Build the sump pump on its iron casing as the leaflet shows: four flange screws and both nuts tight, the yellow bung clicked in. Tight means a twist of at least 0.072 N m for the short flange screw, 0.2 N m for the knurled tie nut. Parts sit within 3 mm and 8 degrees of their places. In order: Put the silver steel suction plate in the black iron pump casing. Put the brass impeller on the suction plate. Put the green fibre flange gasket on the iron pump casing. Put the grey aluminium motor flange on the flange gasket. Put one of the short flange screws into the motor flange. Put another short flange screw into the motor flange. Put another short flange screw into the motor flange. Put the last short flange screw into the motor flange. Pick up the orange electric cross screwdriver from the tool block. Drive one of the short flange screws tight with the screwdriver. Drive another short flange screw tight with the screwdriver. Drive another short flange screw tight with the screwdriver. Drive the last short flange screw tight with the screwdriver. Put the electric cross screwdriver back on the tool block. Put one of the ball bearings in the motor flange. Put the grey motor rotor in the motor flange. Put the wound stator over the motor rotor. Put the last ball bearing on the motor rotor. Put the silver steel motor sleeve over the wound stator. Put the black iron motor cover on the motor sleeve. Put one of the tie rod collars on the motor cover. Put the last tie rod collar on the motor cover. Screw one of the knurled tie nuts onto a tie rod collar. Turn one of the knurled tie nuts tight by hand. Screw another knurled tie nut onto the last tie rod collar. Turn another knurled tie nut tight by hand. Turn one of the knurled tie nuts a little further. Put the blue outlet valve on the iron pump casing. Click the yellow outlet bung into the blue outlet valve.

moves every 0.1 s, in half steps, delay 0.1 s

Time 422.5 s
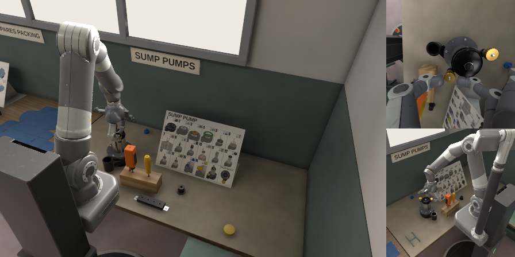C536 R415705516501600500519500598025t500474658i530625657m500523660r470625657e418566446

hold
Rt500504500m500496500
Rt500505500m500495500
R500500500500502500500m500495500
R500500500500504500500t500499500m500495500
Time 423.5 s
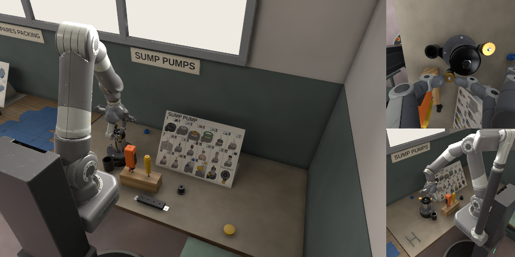C536 R415705516500600500549500587018t500477658i530619662m500517660r470619662e416566446

R500500498500594500500t500523486i500492506m500467477r500492506
R500500498500596500500i500492506r500492506
R500500498500594500500i500492505r500492505
R500500498502572500500t500523485i500492505r500492505
R500500498502546500500i500492505m500467476r500493504
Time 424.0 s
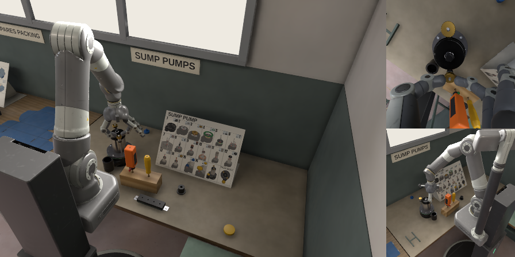C536 R415705516500600500597500523017t500477659i530607670m500518661r470607670e413566446

R500500500500498500500i500492504r500492504
hold
Ri500496502r500494503
Ri500495502r500494503
hold
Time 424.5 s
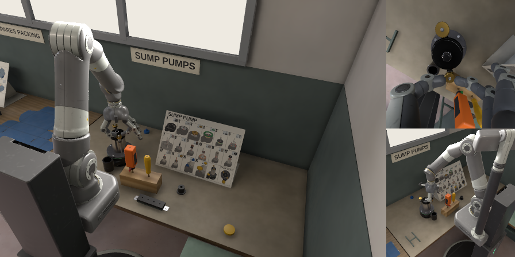C536 R415705516499600499597501523017t500477659i530598675m500518661r470597675e413566446

hold
R500500500500502500500
R500500500500508500500
R500500500500510500500
R500500500500510500500
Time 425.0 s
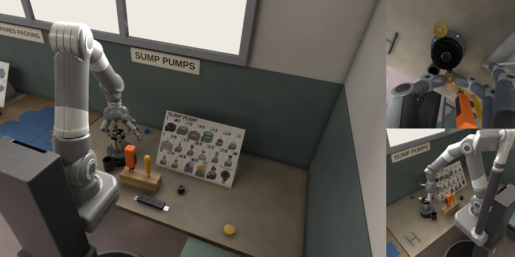C536 R415705516499600499598501519017t500477659i530595676m500518661r470595677e413566446

R500500500500508500500
R500500500500506500500
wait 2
Rt500516491m500476486
Rt500504498m500494497
Rt500499500m500501500
Rt500497500m500503500
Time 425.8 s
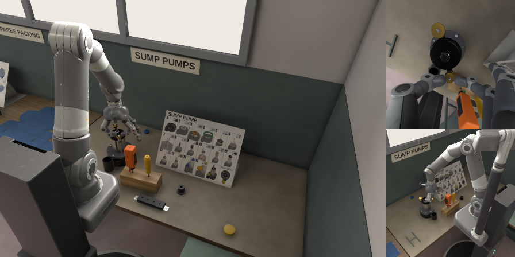C536 R415705516499600499599501516017t500477659i530595676m500518661r470595677e412566446

Rt500496500m500504500
Rt500496500i500507497m500505500r500507497
Rt500498499i500518490r500517491
Rt500500499i500520488m500502499r500522486
R500496500t500501499i500518488m500500499r500519487
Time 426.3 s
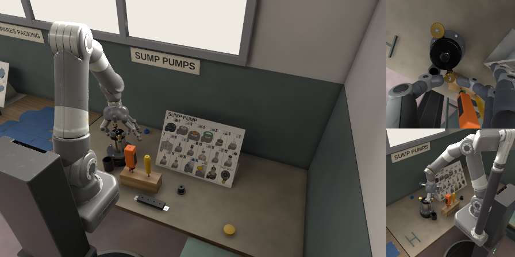C536 R415705516499600499599501515026t500473659i530606670m500523661r470606671e412566446

R500482500i500513490r500513490
R500472500500496500500t500501500i500509493r500508494
R500474502498486500500r500503497
R502480509498472500500i500503498r500503497
R504484521496456499500
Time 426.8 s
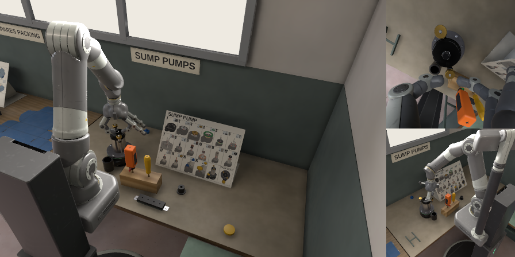C536 R415700516500600499597501523025t500475658i530624658m500523660r470623659e412564443

R506484532496442497500
R510492541496434497500
R513500547496432497500i500501499
R514508554496432497500
R517514556497432495500
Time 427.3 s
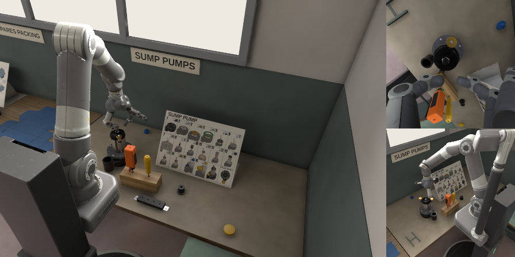C536 R418697527503600497568500573025t500475658i530623658m500523660r470624657e415568453

R519522561497432495500i500502498
R520528563499432496500
R521534567501432496500
R523538572501432494500
R524544574501432494500
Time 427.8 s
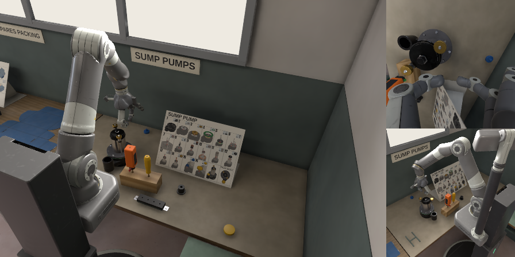C536 R423705545509600498508501600025t500475658i530623659m500523660r470624657e421579468

R526550576503432496500
R525554580505432497500
R526558585505432495500
R526562587505432495500
R524566586505432497500
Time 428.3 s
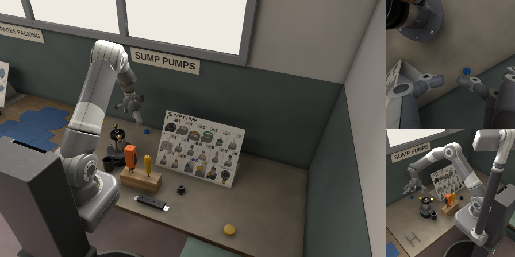C536 R430720567512599507445501583025t500475658i530623659m500523660r470625657e429596484

R525568580505436497500
R523568572507440497500
R515560556506450499500
R509550536506464499500
R504540519504482499500
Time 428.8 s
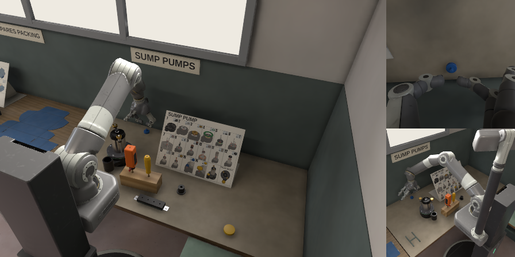C536 R436738587507599515409501542025t500475658i530623659m500523660r470625657e437617494

R500530508
R500514502
hold
R500498500502500500500
hold
